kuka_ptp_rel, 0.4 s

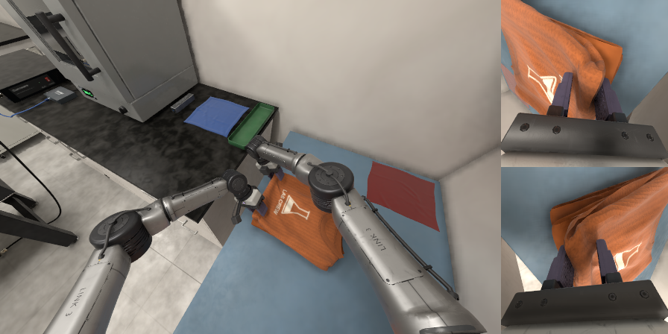R joints 77 6 -109 38 85 -102 -110, 613 -190 78, -35 -49 -80, -47 -64 60, 34. L joints 65 13 -87 78 101 -66 21, 469 -83 79, -36 -49 -80, 47 64 -60, 33. Torso joints 372. Base. Head -9 54. Camera 232 -11 711, 58 -9 -81, -15 -99 0

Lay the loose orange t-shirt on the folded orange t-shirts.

R: PTP_REL {A1 1.11, A2 -1.57, A3 0.94, A4 -2.26, A5 0.21, A6 -1.11, A7 -1.26}
L: PTP_REL {A1 1.58, A2 1.25, A3 0.66, A4 1.32, A5 0.29, A6 -1.47, A7 0.73}
